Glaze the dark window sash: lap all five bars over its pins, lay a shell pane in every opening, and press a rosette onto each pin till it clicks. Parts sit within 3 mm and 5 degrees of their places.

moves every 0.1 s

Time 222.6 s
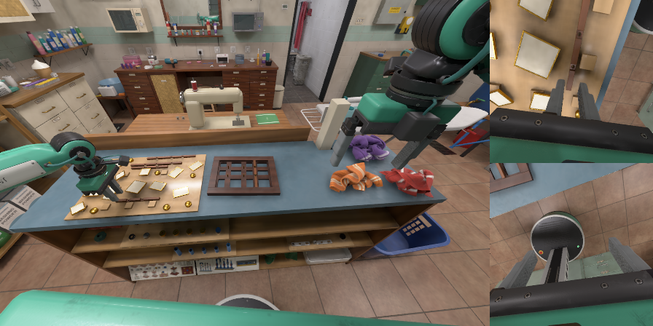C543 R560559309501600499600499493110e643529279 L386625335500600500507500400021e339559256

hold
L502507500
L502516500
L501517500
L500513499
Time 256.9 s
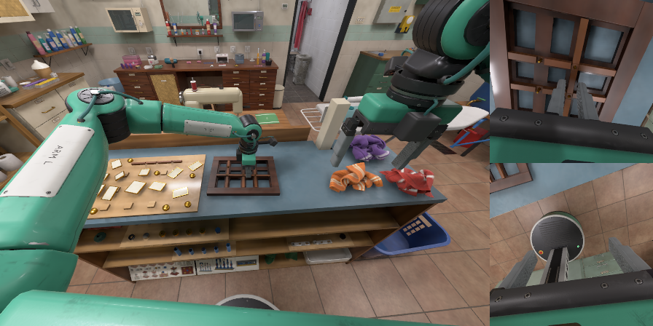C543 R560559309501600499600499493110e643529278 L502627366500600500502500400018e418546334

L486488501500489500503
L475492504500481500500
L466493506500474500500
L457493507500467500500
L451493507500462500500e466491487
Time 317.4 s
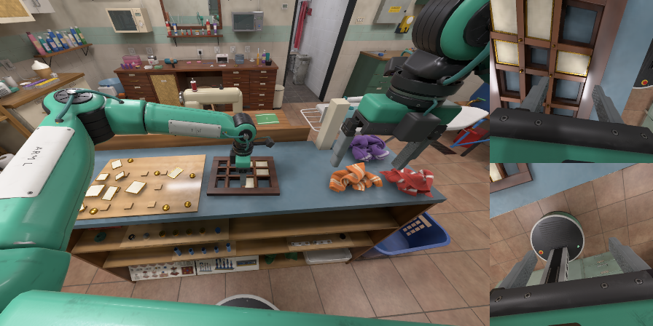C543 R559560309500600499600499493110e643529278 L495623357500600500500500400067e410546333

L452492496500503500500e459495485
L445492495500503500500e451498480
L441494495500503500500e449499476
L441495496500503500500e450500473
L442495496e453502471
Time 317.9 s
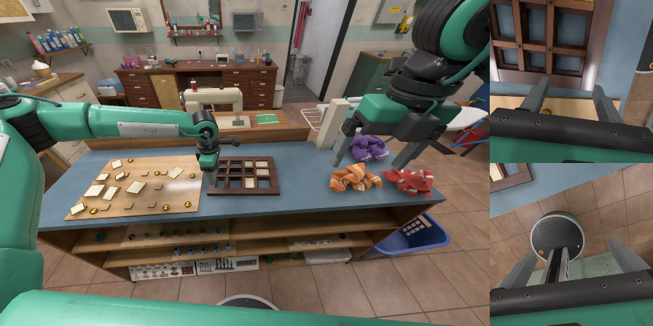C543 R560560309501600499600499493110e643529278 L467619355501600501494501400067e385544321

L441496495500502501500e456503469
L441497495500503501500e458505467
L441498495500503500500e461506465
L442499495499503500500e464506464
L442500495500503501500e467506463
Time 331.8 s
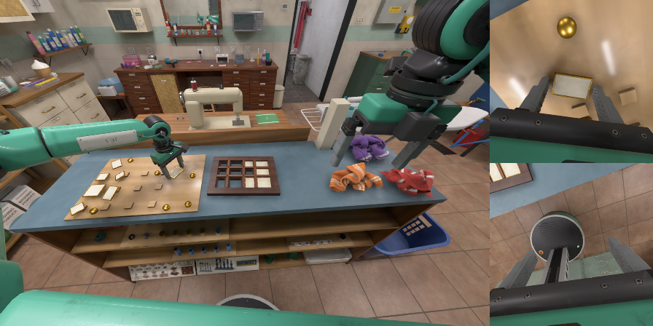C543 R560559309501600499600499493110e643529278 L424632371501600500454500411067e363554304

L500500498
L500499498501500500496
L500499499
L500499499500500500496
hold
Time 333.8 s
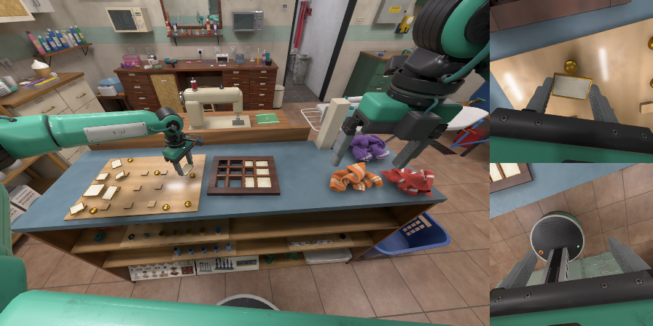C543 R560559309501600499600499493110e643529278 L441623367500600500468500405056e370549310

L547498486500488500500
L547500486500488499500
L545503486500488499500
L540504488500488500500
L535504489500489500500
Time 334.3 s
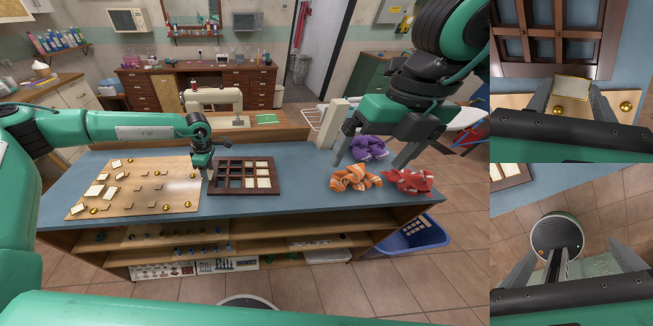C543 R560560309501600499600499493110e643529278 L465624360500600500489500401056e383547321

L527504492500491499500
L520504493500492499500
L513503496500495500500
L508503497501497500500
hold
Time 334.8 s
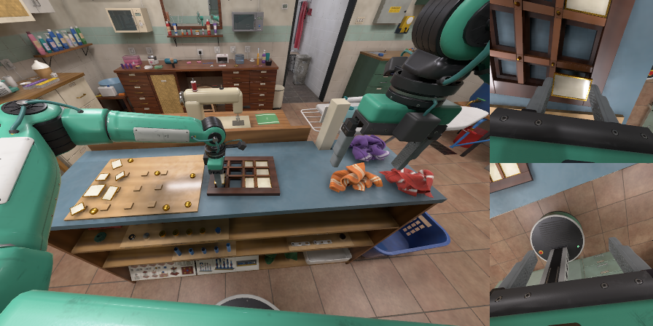C543 R560560309501600499600499493110e643529278 L475626358500600500501500400056e390548325

hold
hold
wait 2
L498500499
hold
L499499499
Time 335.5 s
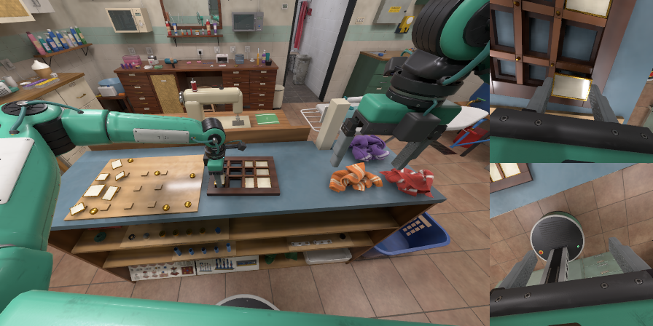C543 R560560309501600499600499493110e643529278 L474627358500600500501500400056e390549325

hold
hold
L500502499
L500506499e504501502
L500507499
L500506499
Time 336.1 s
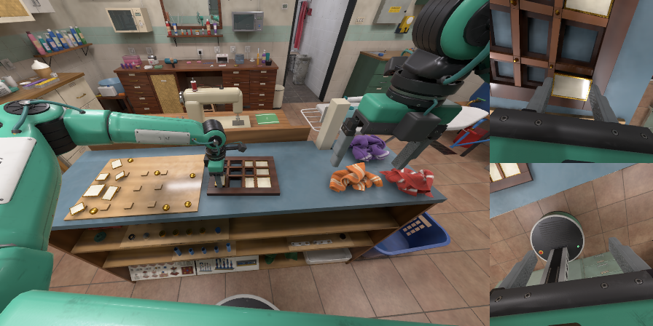C543 R560559309501600499600499493110e643529278 L474629358500600500501500400056e391548325

L500505499
L499504499
hold
hold
hold
L500499499500500500510
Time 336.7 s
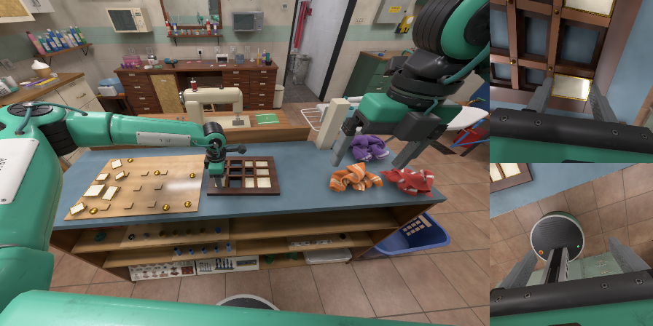C543 R560559309501600499600499493110e643529278 L474631357500600500501500400056e391550325

L500499499500500500508
hold
hold
hold
hold
L499487499
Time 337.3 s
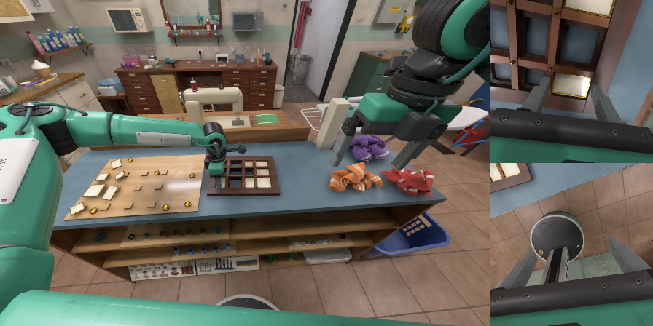C543 R560559309501600499600499493110e643529278 L474630357500600500501500400064e391550325

L498476499
L493478500
L485488500500499500496
L473493501
L462493501500499500496
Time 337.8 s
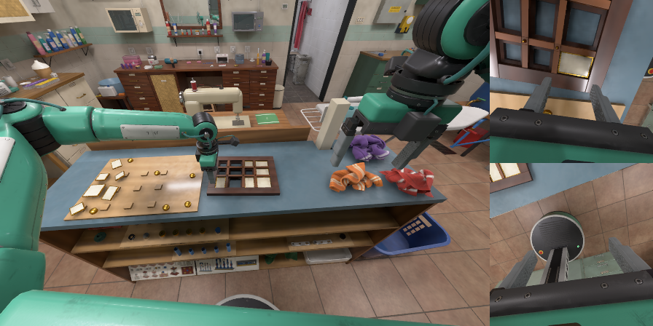C543 R560559309501600499600499493110e643529278 L466622358500600500502500400056e385546322

L451493501e466497476
L444493501500499500496
L442494501
L442495501
L442495502500499501500
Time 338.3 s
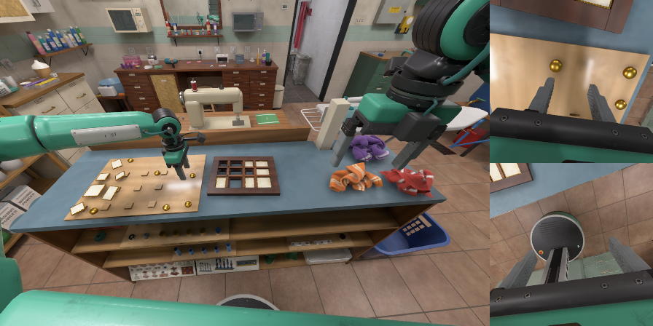C543 R560559309501600499600499493110e643529278 L438620359501600500503500400052e366547306

L442496503e473502469
L442497502500499501500
L443498502500499500497
L443498502500499500500
L442499502500499501500
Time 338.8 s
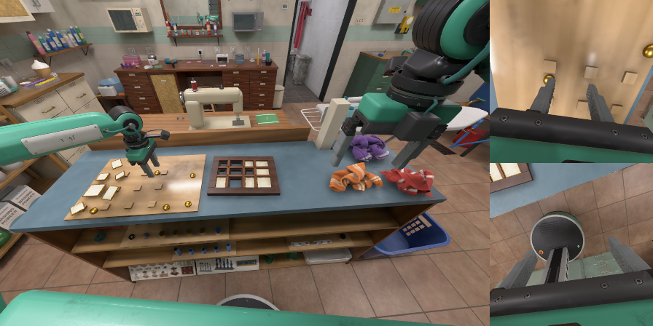C543 R560559309501600499600499493110e643529279 L408619361501600500505500400049e352550289

L442500502500499501500e485504474
L442501502500499500500
L443500502500499500500
L443502501
L443503501500499501500
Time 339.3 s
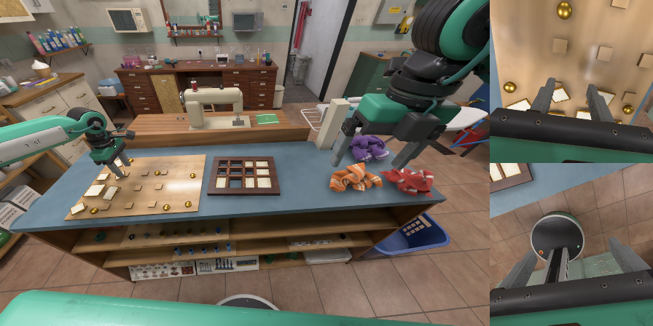C543 R560559309501600499600499493110e643529279 L377620362501600500507500400049e345554276

L444503502500498501500
L450503502
L458504501e499500497
L468504501500499500500e500498499
L476503501
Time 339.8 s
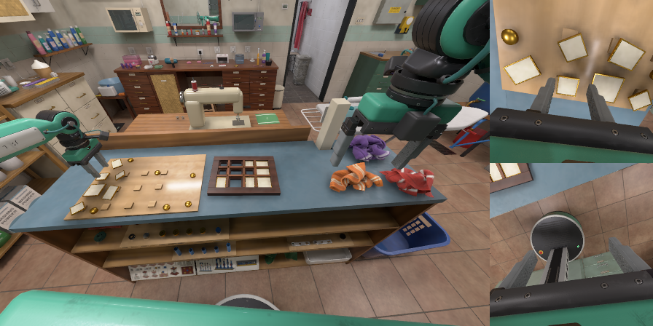C543 R560559309501600499600499493110e644529279 L355622363501600500509500400049e344555271

L484503500
L491502499
L496500499
hold
L501499499
hold
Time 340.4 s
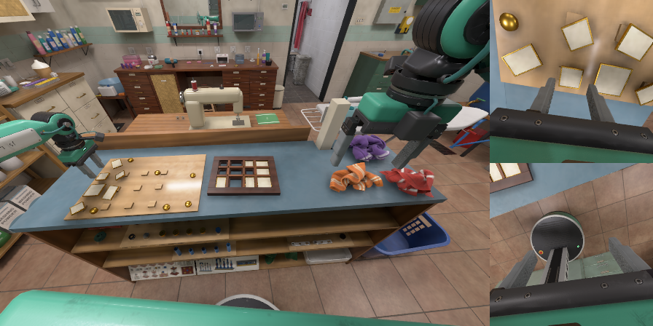C543 R560559309501600499600499493110e643529279 L351623363501600500509500400049e343555271

hold
hold
L502498499
L503498499
hold
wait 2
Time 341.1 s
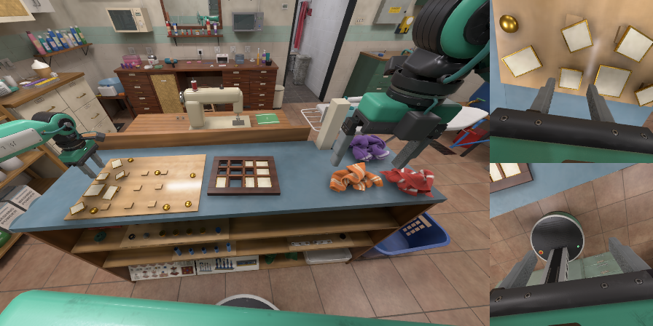C543 R560559309501600499600499493110e643529279 L351623363500600500509500400049e343555271

L501506499
L501514500
L501516500
L501512499
L501506499
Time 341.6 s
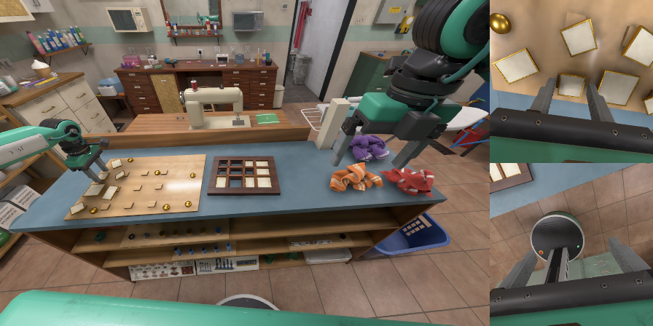C543 R560559309501600499600499493110e644529279 L351630363500600500509500400049e344556272

L501502499
L501500499
hold
L501499499501500500496
hold
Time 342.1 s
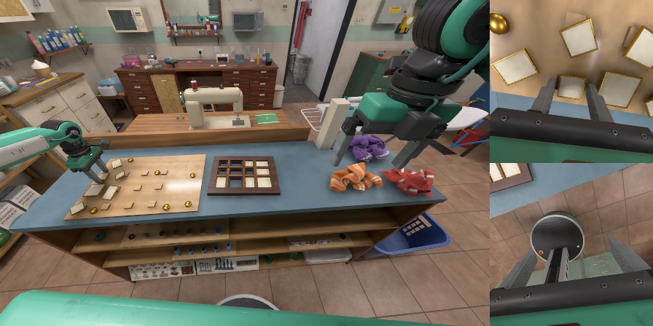C543 R560559309501600499600499493110e643529279 L351630363500600500509500400047e344557272

hold
L501498499500500500496
hold
L500498499500500500496
hold
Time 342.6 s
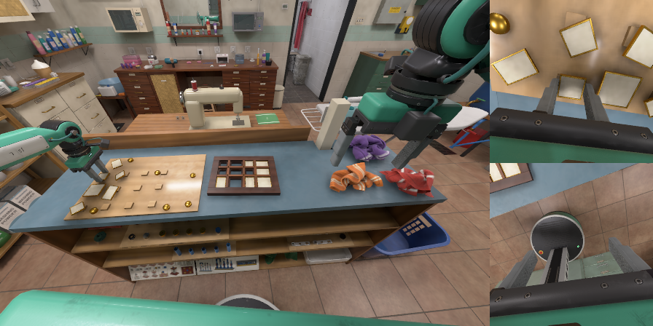C543 R560559309501600499600499493110e643529279 L351630363501600500509500400038e344557272

L501499499500500501496
hold
L501499499500500500500
hold
hold
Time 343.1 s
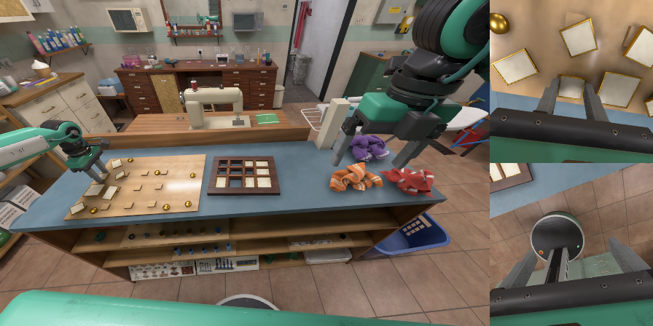C543 R560559309501600499600499493110e643529279 L351630364500600500509500400038e344557272

hold
L501486499
L502476499
L507478499
L515487499
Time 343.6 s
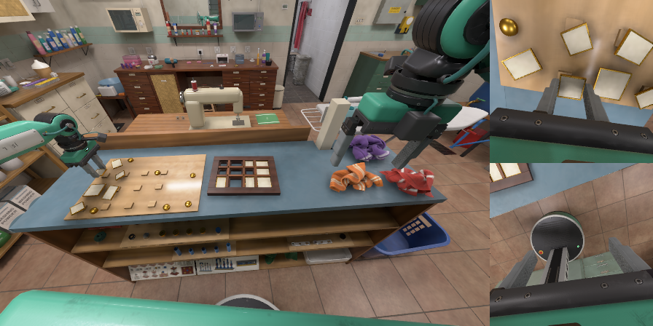C543 R560559309501600499600499493110e643529279 L353623364500600500509500400038e343556271

L526492501
L536494502
L546494502500501500500e506494515
L553494501e507492516
L556494501500501500500e509492520
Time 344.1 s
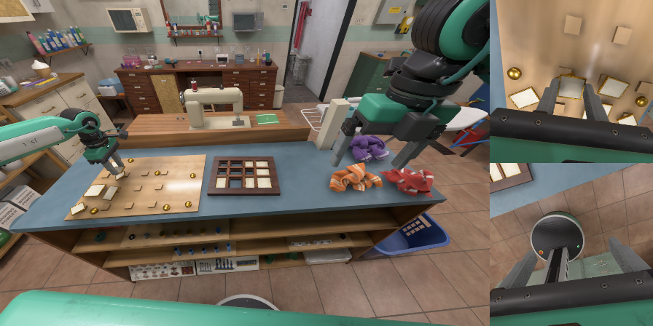C543 R560559309501600499600499493110e643529279 L375621365500600500508500400038e345554276

L556496502e511494523
L556496503e513495526
L556497502500501500500e515493527
L556497502
L556497502500501499500
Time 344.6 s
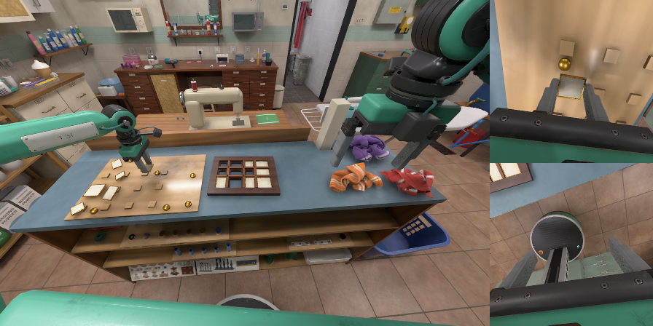C543 R560559309501600499600499493110e643529279 L404620367500600500507500400038e352550288

L556498503500501499500
L556499502
L556499502e526493532
L555499502500501500500e529491532
L556500502
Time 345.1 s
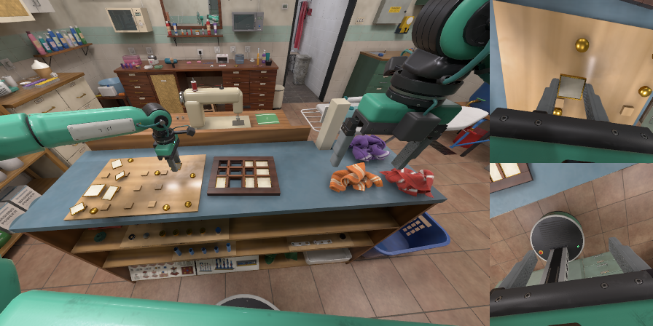C543 R560559309501600499600499493110e643529278 L432620368500600500505500400038e364547304

L555501502
L555501502501501499500
L555502502
L555502502500501499500
L556502502500501500500e545498529
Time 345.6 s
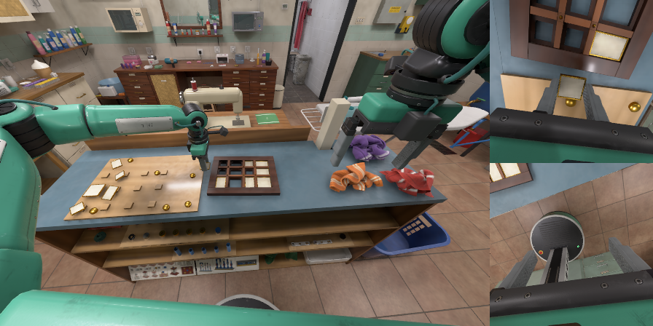C543 R560559309501600499600499493110e643529278 L461621370500600500504500400038e382546320

L556503502500501500500
L556504502
L554505502500501499500
L553504502
L548505502501501500500
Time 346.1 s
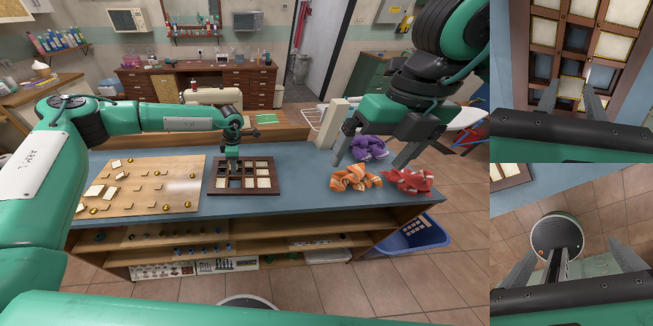C543 R560560309501600499600499493110e643529278 L490624372500600499503499400038e406548332

L541505501501501500500
L531504501e532502508
L523504501e523503505
L514503500e515503503
L508503499
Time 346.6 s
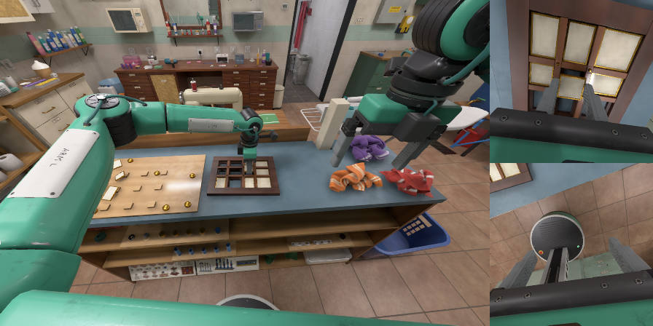C543 R560560309501600499600499493110e643529278 L503626372500600500502500400038e420549335

hold
L500500499
hold
L499499499500501500500
hold
hold
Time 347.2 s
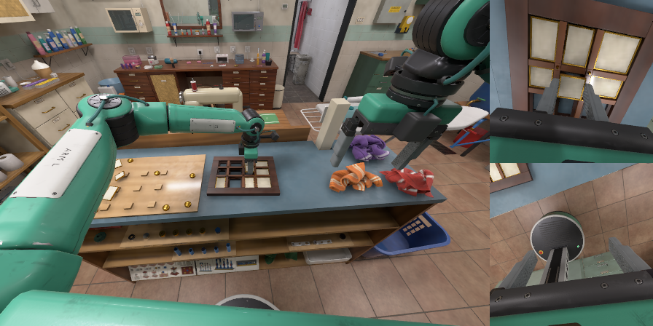C543 R560559309501600499600499493110e643529278 L504627372500600500501500400038e421550336

hold
hold
L498499499
L497500499
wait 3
L499501499
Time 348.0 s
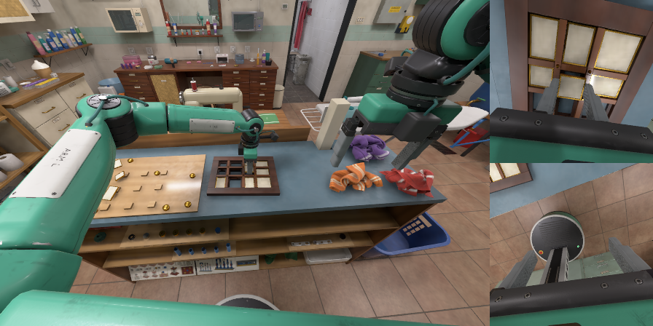C543 R560559309501600499600499493110e643529278 L504627372500600500501500400038e421550336

L498504500
L498506500
L499506499
L499505499
L499503499
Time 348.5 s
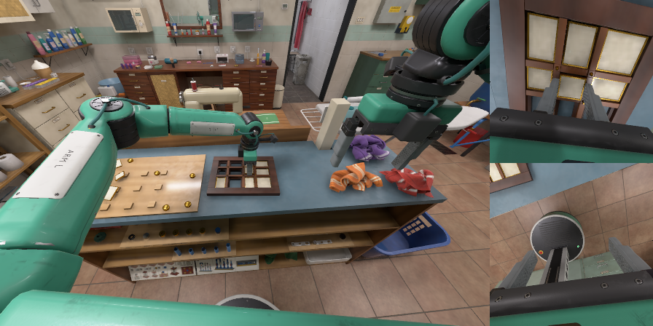C543 R560559309501600499600499493110e643529278 L503630373500600500501500400038e421551336

L499501499
hold
hold
L500498499
L500496499
hold
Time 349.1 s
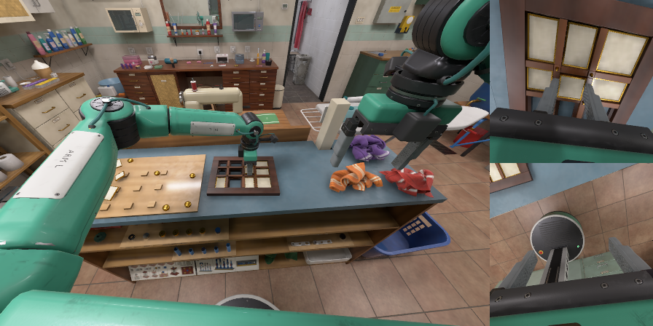C543 R560559309501600499600499493110e643529278 L504630373500600500501500400038e421551336

hold
hold
L499500499
L499502499
hold
hold
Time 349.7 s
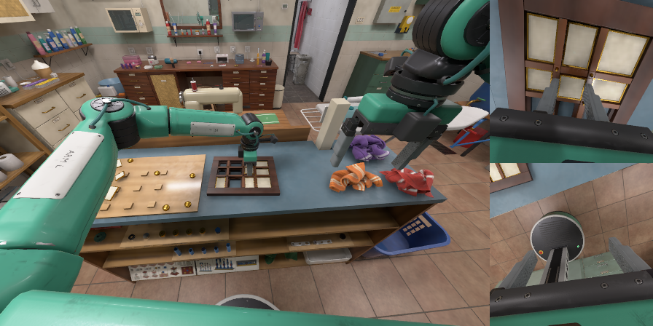C543 R560559309501600499600499493110e643529278 L504630373500600500501500400038e421552336

hold
L499499499500500500510
L499500499500500500507
hold
hold
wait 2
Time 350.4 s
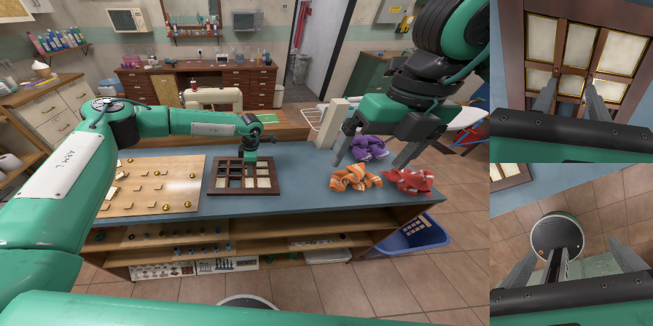C543 R560559309501600499600499493110e643529278 L504631373500600500501500400045e421552336

L499486498
L498476498
L492478498
L484489497500500500522
L474493495
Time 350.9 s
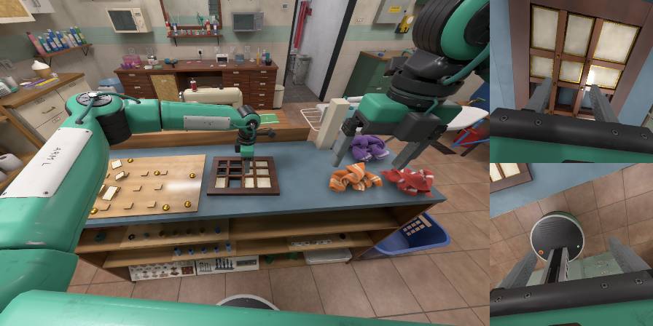C543 R560559309500600499600499493110e643529278 L499623372500600500501500400066e417548335

L464493494500499500500
L455493491
L448494490
L445495490e454495481
L445495490500499500500
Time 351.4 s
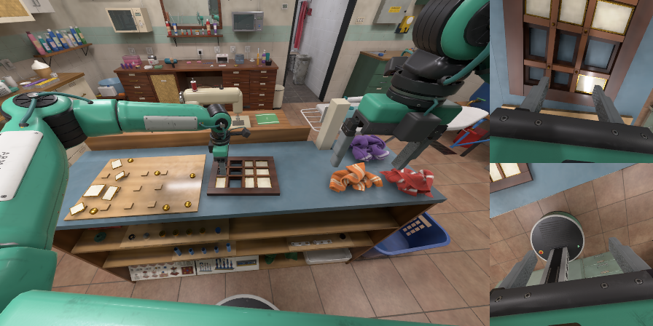C543 R560559309501600499600499493110e643529278 L475620367500600500502500400067e396545327

L445495489
L445496489
L446497490
L445497490500499500500e461502470
L445498490e463501468
